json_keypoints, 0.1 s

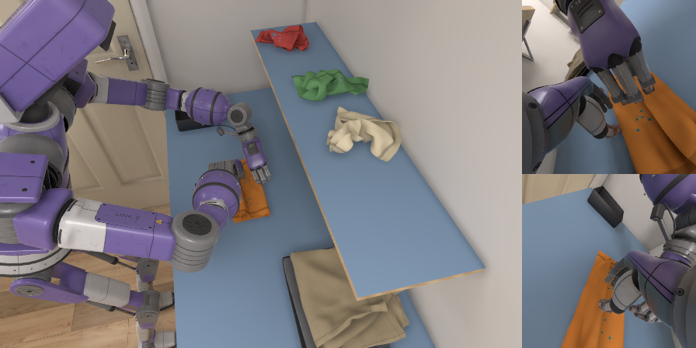R 468 96 808, 19 1 -98, 14 99 3, 36, tips 15 21 124, 21 72 125, 4 72 125, -13 73 122. L 554 121 803, 21 1 -98, -5 100 0, 36, tips 15 -21 125, 21 -72 125, 4 -72 125, -13 -73 121. Base. Camera 416 -625 1700, 13 64 -76, 97 -23 -3
{"right": {"points": [445.4, 95.7, 925.8, 464.6, 68.6, 807.1, 472.3, 124.1, 809.0], "thumb": [14.9, 21.1, 124.0], "index": [21.0, 72.2, 125.3], "middle": [3.7, 72.2, 124.8], "ring": [-12.8, 72.7, 121.9]}, "left": {"points": [529.2, 119.7, 920.4, 553.1, 148.5, 803.0, 555.8, 92.7, 803.2], "thumb": [15.1, -21.3, 124.5], "index": [21.2, -72.0, 125.1], "middle": [4.2, -72.4, 125.4], "ring": [-13.0, -73.1, 121.0]}, "base": [0.0, 0.0, 0.000]}

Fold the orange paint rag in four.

{"right": {"points": [444.4, 109.9, 920.7, 467.8, 82.3, 802.9, 468.7, 138.4, 803.3], "thumb": [14.8, 21.1, 123.9], "index": [20.8, 72.5, 125.0], "ring": [-12.0, 72.7, 121.5]}, "left": {"points": [529.3, 119.9, 920.1, 553.0, 148.8, 802.6, 555.8, 92.8, 802.8], "thumb": [15.0, -21.4, 124.5], "index": [20.5, -71.9, 125.1], "middle": [4.1, -72.1, 124.7], "ring": [-13.0, -73.3, 121.1]}, "base": [-0.1, -0.2, 0.000]}
